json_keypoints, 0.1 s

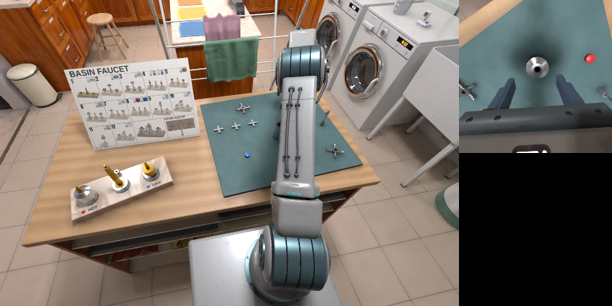R 684 -252 96, 0 0 -100, -37 -93 0, 68. Base. Camera -4 135 682, 58 -11 -80, -19 -98 0
{"arm": {"points": [684.1, -252.3, 216.4, 700.4, -211.0, 96.5, 667.8, -292.8, 96.3]}, "base": [0.0, 0.0, 0.000]}

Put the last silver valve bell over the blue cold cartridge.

{"arm": {"points": [687.1, -258.3, 205.3, 704.6, -217.9, 85.2, 671.2, -299.5, 85.3]}, "base": [0.0, 0.1, 0.001]}
